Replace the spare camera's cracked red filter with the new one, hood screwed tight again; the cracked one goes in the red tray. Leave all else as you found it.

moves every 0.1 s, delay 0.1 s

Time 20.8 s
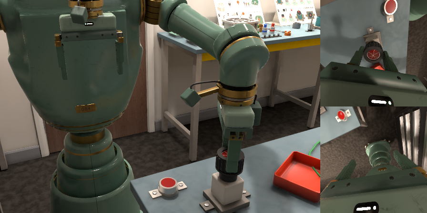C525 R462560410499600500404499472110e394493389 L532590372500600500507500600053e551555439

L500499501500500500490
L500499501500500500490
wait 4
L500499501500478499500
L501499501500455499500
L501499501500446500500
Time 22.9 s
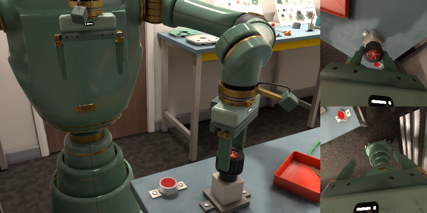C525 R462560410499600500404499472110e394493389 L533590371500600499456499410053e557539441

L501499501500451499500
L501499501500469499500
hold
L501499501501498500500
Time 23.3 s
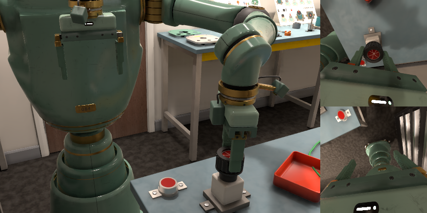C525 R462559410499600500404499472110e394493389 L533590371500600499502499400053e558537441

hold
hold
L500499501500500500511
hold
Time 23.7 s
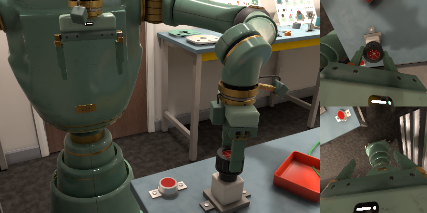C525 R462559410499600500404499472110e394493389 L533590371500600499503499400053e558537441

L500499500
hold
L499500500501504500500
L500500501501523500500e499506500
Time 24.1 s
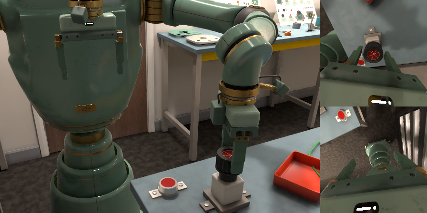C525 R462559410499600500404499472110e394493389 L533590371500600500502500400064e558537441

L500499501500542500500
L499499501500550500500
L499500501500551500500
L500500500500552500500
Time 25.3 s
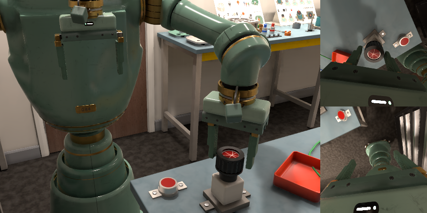C525 R462559410499600500404499472110e394493389 L533590371500600500419500559064e555549440

L499499500500552500500
L500500500500552500500e493512499
L500500501500551500500
L499500501500551500500
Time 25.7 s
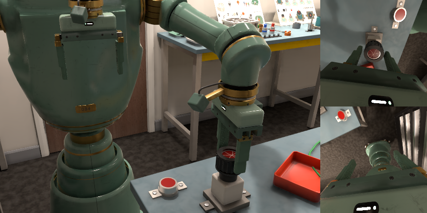C525 R462559410499600500404499472110e394493389 L533590371500600500486500599064e552553440

L500500500500551500500
L500499500500552500500e498503498
L499499501500552499500e501499499
L499499501500552499500
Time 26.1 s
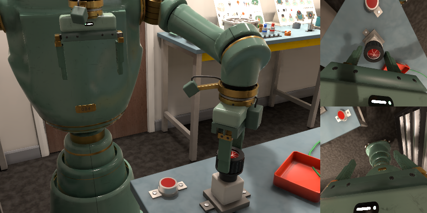C525 R462560410499600500404499472110e394493389 L533590371500600500561500579064e550556439

L500499500500551500500e499501499
L500500500501551501500e501498500
L500500501501552500500
L499500501500552500500e500500500
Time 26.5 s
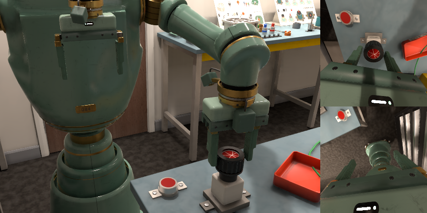C525 R462559410499600500404499472110e394493389 L533590371500600500599500512064e550556439

L499499500500552500500e502496501
L500499500500551500500
L500500501500548501500
L500500501500530501500
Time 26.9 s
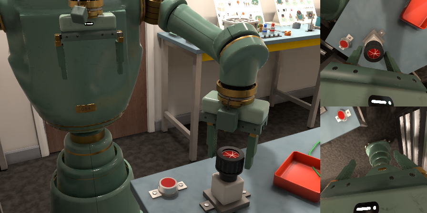C525 R462559410499600500404499472110e394493389 L532590372500600500579500438064e550556439

L500499500500510500500
L499499500
L499499500500499500460
L500499501500499500460
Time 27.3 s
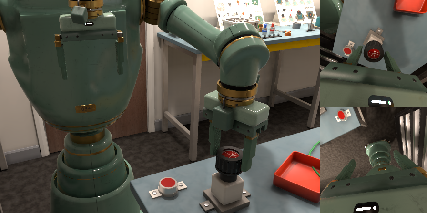C525 R462559410499600500404499472110e394493389 L532590371500600500567500425052e549558439

L500499501500500500490
L499500501500500500490
L499499501500496500490
L499499501500477500500
L500499501500457500500
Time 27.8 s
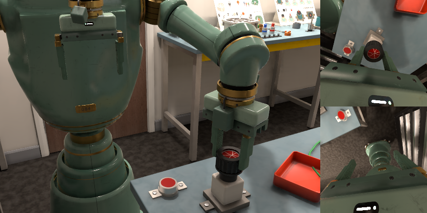C525 R462560410499600500404499472110e394493389 L532590371500600500568500427052e549558439

L500499501500447500500
L500499501500445499500
L500499501500446499500
L499499501500446499500
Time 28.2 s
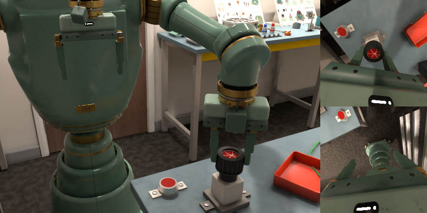C525 R462559410499600500404499472110e394493389 L532590371500600500600500492052e552553439

L499499501500446499500
L499499501500446499500
L499499501500447499500
L499499501500446499500
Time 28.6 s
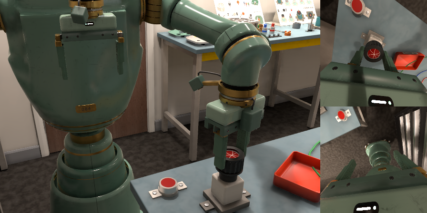C525 R462560410499600500404499472110e394493389 L532590371500600500573500568052e555547440

L499499501500446499500
L499499501500446499500
L499499501500446499500
L499499501500447500500
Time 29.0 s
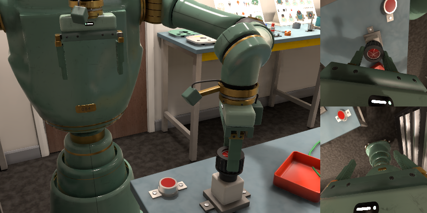C525 R462559410499600500404499472110e394493389 L533590371500600500499500600052e556543440

L499499500500446500500
L499499500500446500500
L499499500500447500500e501494500
L499499500499447500500
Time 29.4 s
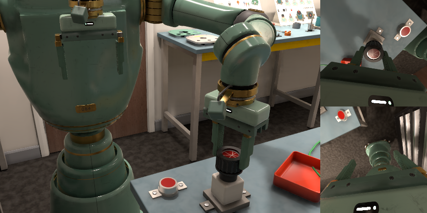C525 R462559411499600500404499472110e394493389 L532590372500600500426500567052e557538440

L499499500499446500500
L499499500499446500500
L500499500499446500500
L500499500500446499500
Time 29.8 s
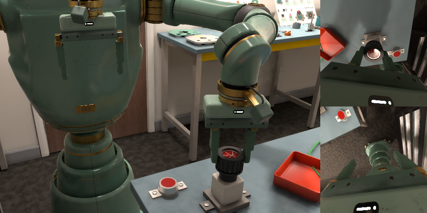C525 R462559410499600500404499472110e394493389 L532590372500600500400500491052e558535440

L500499500500446499500
L500499500500446499500
L500499500500447499500
L500499500500446499500
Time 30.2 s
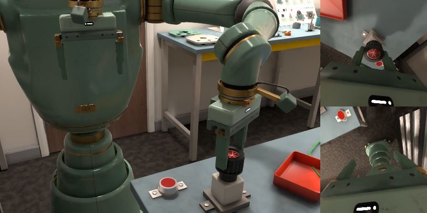C525 R462559410499600500404499472110e394493389 L532590372500600500439500421052e558530440

L500499500500446499500
L500499500500451499500
L500499500500470499500
hold
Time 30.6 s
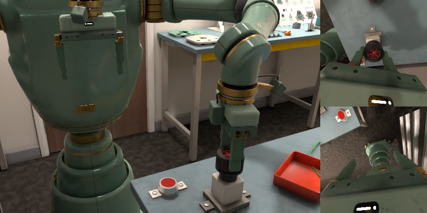C525 R462559410499600500404499472110e394493389 L532590372500600500515500401052e557526440

hold
L500499500500500500500
L501499500500500500513
hold
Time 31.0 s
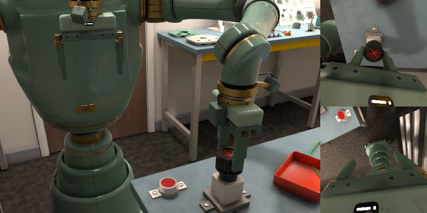C525 R462559410499600500404499472110e394493389 L532590371500600500524500403052e557526440

L500500501
hold
L499499501500503500500
L500499500500522500500
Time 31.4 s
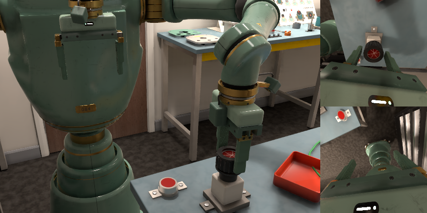C525 R462559410499600500404499472110e394493389 L532590372500600500523500403065e557526440

L500500500500543500500
L500500501500551500500
L500499501500553500500
L499500501500553499500
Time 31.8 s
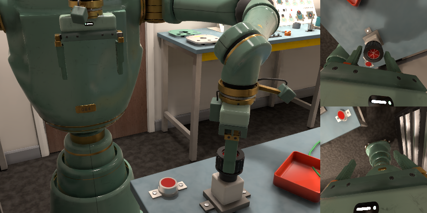C525 R462559410499600500404499472110e394493389 L532590372500600500452500412065e558530440

L499500500500553499500
L499500500501553500500
L500500501501552500500
L500499501500552500500
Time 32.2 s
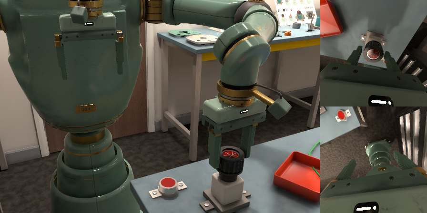C525 R462559410499600500404499472110e394493389 L532590371500600500406500465065e558533440

L500499500500553500500
L499500500500553500500
L499500500500553500500
L500500501500552500500
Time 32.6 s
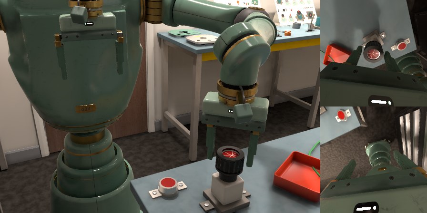C525 R462559410499600500404499472110e394493389 L532590371500600500410500544065e557537440

L500500501500552500500
L500499501500553500500
L500499500500553500500
L500500500500552500500
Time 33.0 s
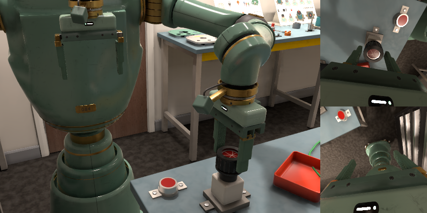C525 R462559410499600500404499472110e394493389 L532590372500600500471500596065e557541440

L499500501500552499500
L499500501500553499500
L500499500500553500500
L500499500501552500500
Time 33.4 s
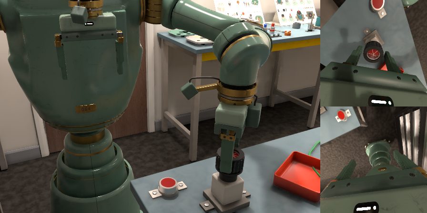C525 R462559410499600500404499472110e394493389 L532590372500600500549500587065e556546440

L500499500500552500500
L499500500500553500500
L499500501500553500500
L500499501500552500500e494513499
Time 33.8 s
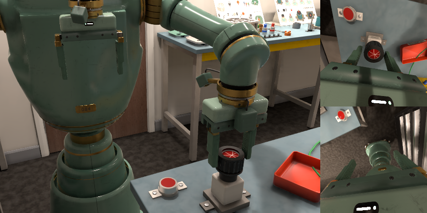C525 R462559410499600500404499472110e394493389 L532590371500600500597500524065e554550440

L500500501500552500500
L499500500501553500500
L499499500501549500500
L500500500500530500500
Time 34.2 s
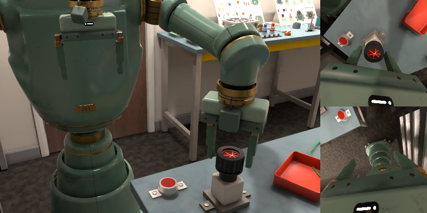C525 R462559410499600500404499472110e394493389 L532590372500600500580500440065e550556439

L500500501
L500499501500501500500
L500499501500500500460
L499500500500500500460
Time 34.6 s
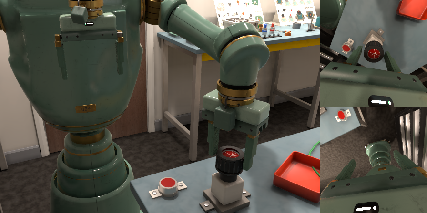C525 R462559410499600500404499472110e394493389 L532590372500600500574500433063e550556439

L499500501500499500460
L499500501500499500490
L499500501500496500490
L499500501500477500490
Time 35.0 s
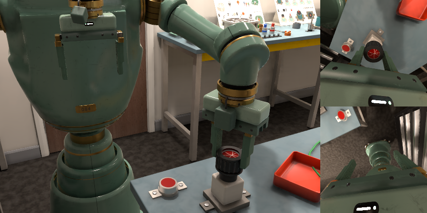C525 R462560410499600500404499472110e394493389 L532590372500600500575500434052e550556439

L499500501500457500500
L499500501500448500500
L499500501499446500500e505492501
L499500501499445500500
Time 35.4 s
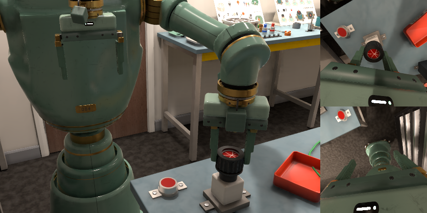C525 R462559410499600500404499472110e394493389 L532590372500600500600500492052e552552439

L499500501499445499500
L499500501499446499500
L499500501500446499500
L499500501500445500500
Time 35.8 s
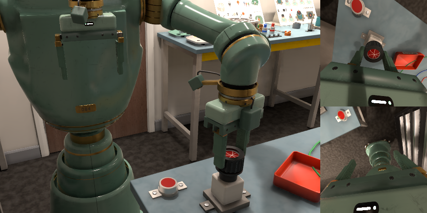C525 R462560410499600500404499472110e394493389 L532590372500600500574500568052e555548440

L499500501500445500500
L499500501500446499500
L499500501500446499500
L499500501500446499500
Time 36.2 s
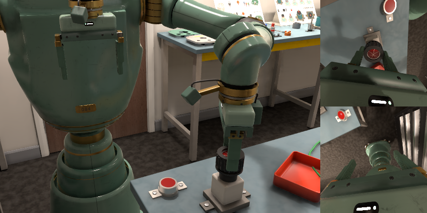C525 R462560410499600500404499472110e394493389 L532590371500600500500500600052e556543440

L500500501500446499500
L500500501500446499500
L500500501500445499500
L499500501500446499500
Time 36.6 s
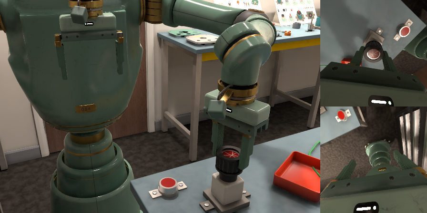C525 R462559410499600500404499472110e394493389 L532590371500600500426500567052e557539440

L499500501500446499500
L499500501500446499500
L499500501500446499500
L499500501500446499500
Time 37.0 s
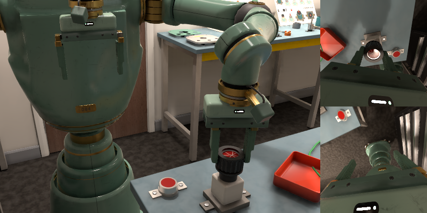C525 R462559410499600500404499472110e394493389 L532590371499600500402499480052e558533440

L499500501500447499500
L499500501500447499500
L499500501500446499500
L499500501500446499500
